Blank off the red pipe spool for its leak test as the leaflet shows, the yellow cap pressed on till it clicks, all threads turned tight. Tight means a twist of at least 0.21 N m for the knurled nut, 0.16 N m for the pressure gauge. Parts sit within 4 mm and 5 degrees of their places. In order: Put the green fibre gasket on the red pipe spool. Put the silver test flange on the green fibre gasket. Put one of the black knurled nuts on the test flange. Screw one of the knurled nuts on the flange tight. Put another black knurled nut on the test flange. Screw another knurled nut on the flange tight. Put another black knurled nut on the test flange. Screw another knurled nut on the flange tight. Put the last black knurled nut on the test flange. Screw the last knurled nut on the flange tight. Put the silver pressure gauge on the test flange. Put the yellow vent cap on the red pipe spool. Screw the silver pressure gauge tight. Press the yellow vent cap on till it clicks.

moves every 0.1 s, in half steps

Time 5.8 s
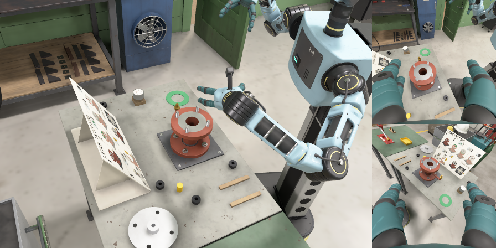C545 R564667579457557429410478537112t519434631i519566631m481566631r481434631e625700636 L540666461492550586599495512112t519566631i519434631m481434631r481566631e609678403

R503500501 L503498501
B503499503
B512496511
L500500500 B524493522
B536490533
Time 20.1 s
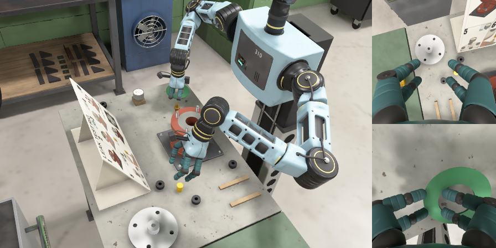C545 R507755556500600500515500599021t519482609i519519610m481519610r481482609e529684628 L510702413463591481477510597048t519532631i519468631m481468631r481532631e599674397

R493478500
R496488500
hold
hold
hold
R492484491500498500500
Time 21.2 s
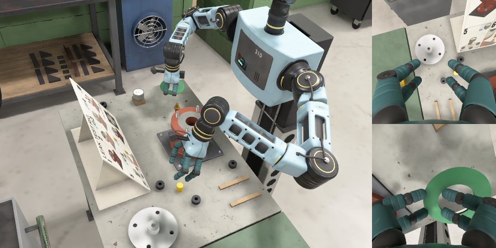C545 R501742547500600500508500600021t519482609i519519610m481519610r481482609e523693620 L510702413463591481477510597048t519532631i519468631m481468631r481532631e599674397

R505398408501474502500e407522402
R521400408501472502500e402498398
R533408405500470500500e404482392
R538416402500470500500e407468386
R540428393499470498500e413458377
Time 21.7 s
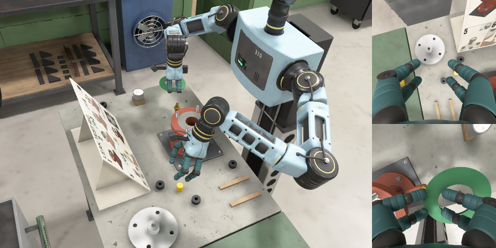C545 R503724530500600500491500600021t519482609i519519610m481519610r481482609e504694599 L510702413463591481477510597048t519532631i519468631m481468631r481532631e599674397

R542440388500470500500e423446371
R546452380499470498500e436436368
R551464377499472498500e448426370
R559480377499474498500e463424370
R565494380497476499500e476420376
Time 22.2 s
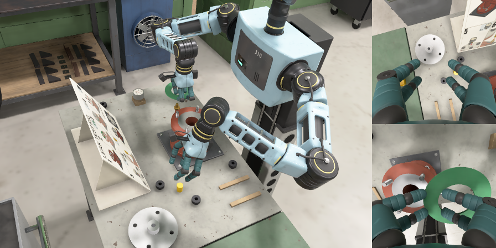C545 R512713504500600501469499595021t519482609i519519610m481519610r481482609e491682572 L510702413463591481477510597048t519532631i519468631m481468631r481532631e599674397

R570516389497478499500e490426384
R569534402497482499500e503444395
R556548431497486499500e509476427
R537552461
R519540486
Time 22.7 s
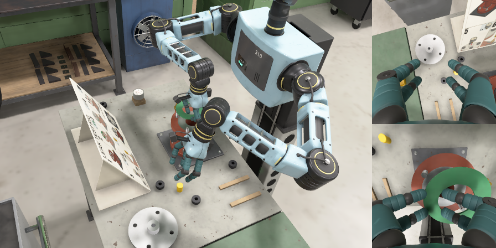C545 R524718486499600502458498591021t519482609i519519610m481519610r481482609e491672553 L510702413463591481477510597048t519532631i519468631m481468631r481532631e599674397

R509526499
hold
hold
hold
hold
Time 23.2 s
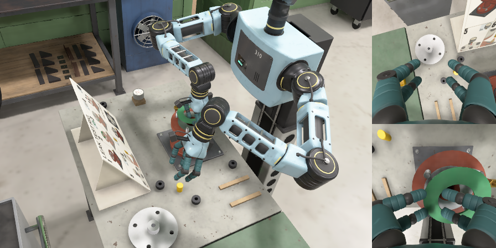C545 R525722485500600500457499590021t519482609i519519610m481519610r481482609e491673553 L510702413463591481477510597048t519532631i519468631m481468631r481532631e599674397

Rt500504498r500504499
hold
hold
hold
R499500503
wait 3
R507502503497500499500
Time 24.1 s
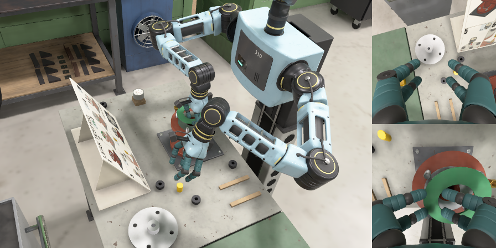C545 R525722485500600500457500590021t519482609i519519610m481519610r481482610e491674553 L510702413463591481477510597048t519532631i519468631m481468631r481532631e599674397

R513504502
R514510503496500500500
R509516504
R504522502
R502524503
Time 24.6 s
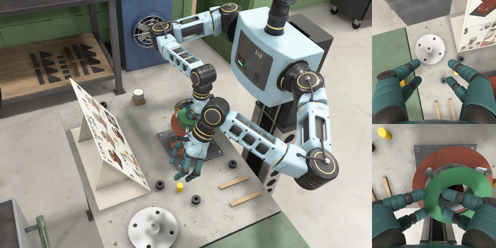C545 R527724485500600498457501590021t519482609i519519610m481519610r481482610e491675553 L510702413463591481477510597048t519532631i519468631m481468631r481532631e599674397

R499524503
R502522503
R499522503
R501520502
R501518502
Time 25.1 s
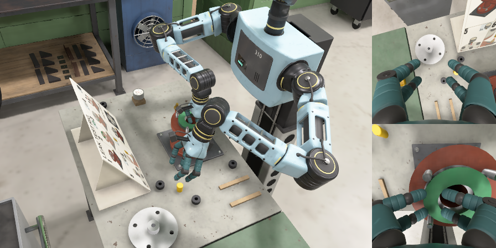C545 R526730485500600498457501590021t519482609i519519610m481519610r481482610e491677553 L510702413463591481477510597048t519532631i519468631m481468631r481532631e599674397

R502514503
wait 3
R501500502
hold
hold
Rt500502499i500497499m500497498r500502499
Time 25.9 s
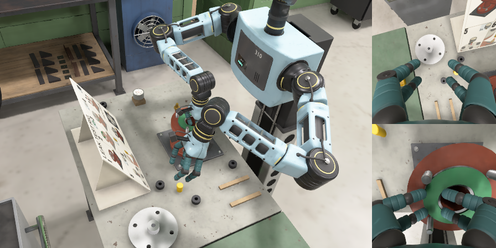C545 R527732485500600498457501590021t519482609i519519610m481519610r481482610e492678553 L510702413463591481477510597048t519532631i519468631m481468631r481532631e599674397

R500496504t500500499i500501500m500500501r500500499
Rt500498500i500502500m500502500r500498500
Rt500495500i500505500m500505500r500495500
R501496502t500491502i500508502m500508502r500491502
Rt500492503i500507503m500508503r500491503
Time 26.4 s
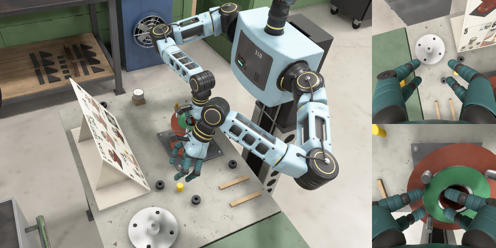C545 R526731485500600498457501590033t519475610i519525610m481524611r481477610e491678554 L510702413463591481477510597048t519532631i519468631m481468631r481532631e599674397

R501496502
R502492503
R502472503m500501500
R498448504
R483420506493504504500
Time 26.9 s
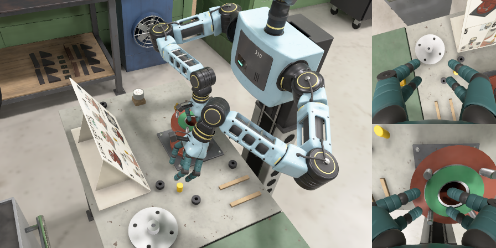C545 R526726485499600498457502590039t519472612i519528613m481528612r481472612e491676553 L510702413463591481477510597048t519532631i519468631m481468631r481532631e599674397

R462404511485510509500
R433412525470520516500
R408432542457526522500
R389456556454532524500
R382474568460536522500
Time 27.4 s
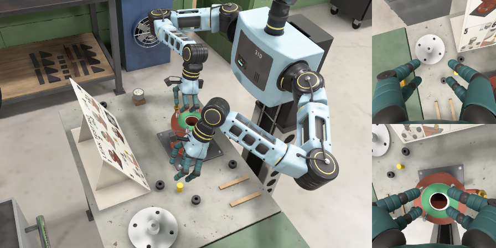C545 R510711491485596475470519593039t519472612i519528613m481528612r481472612e488670570 L510702413462591482477510597048t519532631i519468631m481468631r481532631e599674397

R380488571473540517500
R382498575486544511500
R383504577494546506500
R386506582499546503500
R389508587500546500500
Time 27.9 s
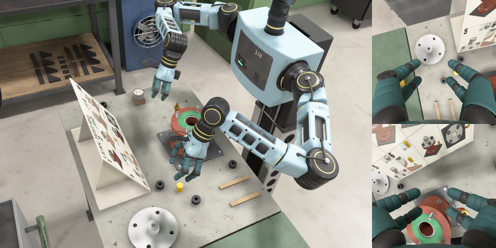C545 R485711506472592473498527596039t519472612i519528613m481528612r481472612e493669595 L510702413463591481477510597048t519532631i519468631m481468631r481532631e599674397

R395508593503546501500
R399508599504544500500
R406508602508542502500
R416506608507536503500
R429502607503532505500
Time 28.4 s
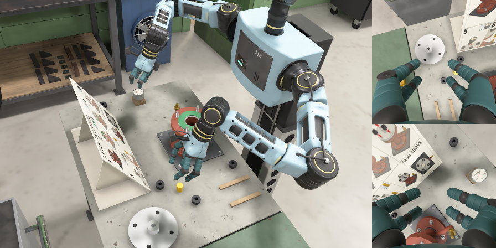C545 R465713526465593485526525593039t519472612i519528613m481528612r481472612e499668608 L510702413463591481477510597048t519532631i519468631m481468631r481532631e599674397

R449498592499522506500
R465496573498516504500
R482498544
R492498521
hold
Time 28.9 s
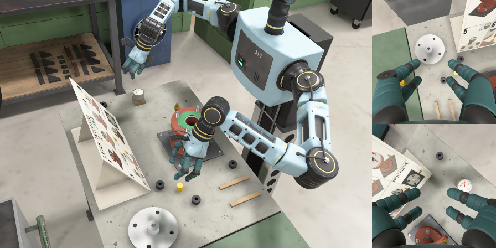C545 R459713538463592487534526590039t519472612i519528613m481528612r481472612e506666617 L510702413463591481477510597048t519532631i519468631m481468631r481532631e599674397

hold
hold
hold
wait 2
R503500498
hold
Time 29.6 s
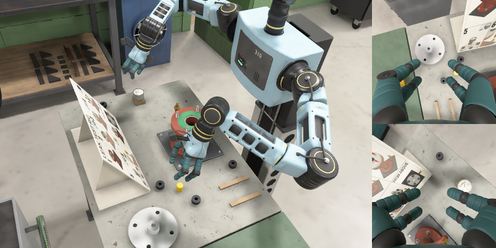C545 R459713538462592488534526590039t519472612i519528613m481528612r481472612e506666617 L510702413463591481477510597048t519532631i519468631m481468631r481532631e599674397

hold
R503498501
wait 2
R503504501 L503504501
R503518501e499514498 L503516501e496516500
R503534501e499532498 L503534501e496534500
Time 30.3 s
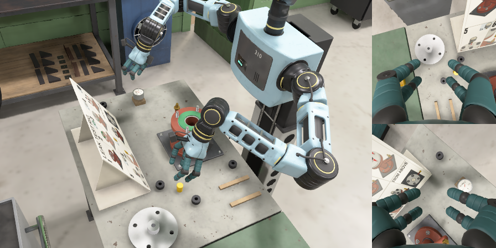C545 R459713538462592488534526591039t519472612i519528613m481528612r481472612e506666617 L510702413463591481477510597048t519532631i519468631m481468631r481532631e599675397

R503548501e499548498 L503548501e496550500
R501550502e499552498 L503550501e496554500
R501542502e499544498 L501542502e494542501
Le494526501
hold
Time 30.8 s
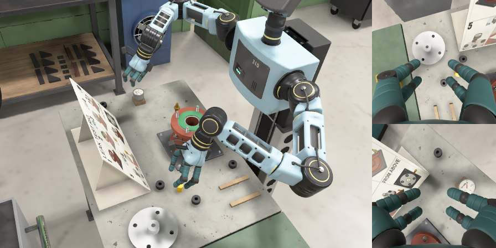C545 R459722538462592488534526590039t519472612i519528613m481528612r481472612e506675617 L510711413463591481477510597048t519532631i519468631m481468631r481532631e599683397

hold
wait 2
Rt500499501i500501501m500501501r500499501
Rt500493508i500507508m500507508r500493508
Rt500481516i500520516m500520516r500480516
Rt500469517i500531517m500531517r500469517
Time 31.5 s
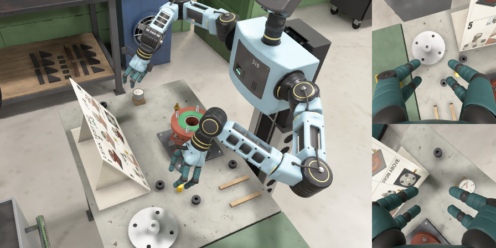C545 R459723538462592488534526590054t519464621i519535620m481535620r481465620e506675617 L510711413463591481477510597048t519532631i519468631m481468631r481532631e599684397

Rt500470510i500527512m500527512r500473512
hold
Ri500511501m500511501r500489501
hold
hold
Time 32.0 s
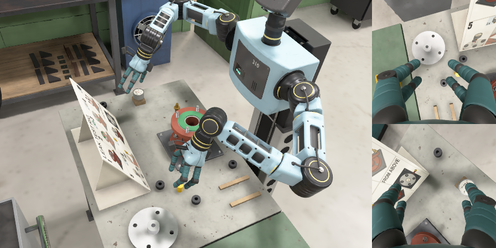C545 R459723538462592488534526591112t519434631i519565632m481565631r481435631e506675617 L510711413463591481477510597048t519532631i519468631m481468631r481532631e599684397

L496516493500496500500
L488536484501490502500
L476562472505482504500
L468580463509474506500
L462594457511466510500
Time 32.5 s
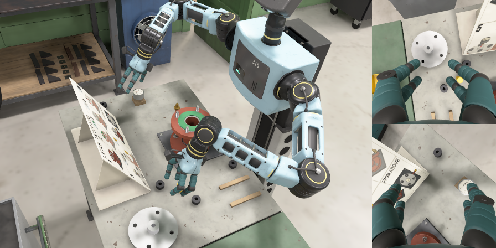C545 R459723538462592487534526590112t519434631i519566631m481566631r481434631e506675617 L507718411463591480471509595048t519532631i519468631m481468631r481532631e598687397

L460600454512462512500
L459598457510462513500
L463592459509466511500
L471576468508474509500
L481556477504484507500
